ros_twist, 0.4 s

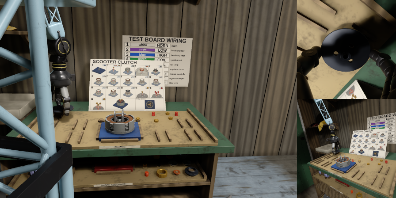R 625 245 66, 1 1 -100, 70 71 2, 97, tips 0 -63 176, 30 107 171, 0 58 178, -30 106 171. Camera -281 -303 405, 95 15 -28, 16 -99 4

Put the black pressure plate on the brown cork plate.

twist: {linear: {x: -0.065, y: -0.200, z: 0.059}, angular: {x: 0.01, y: 0.00, z: -0.04}}
gripper: {position: 0.083}
thumb: {thumb_x: 0.000, thumb_y: 0.000, thumb_z: 0.000}
index: {index_x: 0.000, index_y: -0.015, index_z: 0.005}
middle: {middle_x: 0.000, middle_y: 0.000, middle_z: 0.000}
ring: {ring_x: 0.000, ring_y: -0.021, ring_z: 0.010}
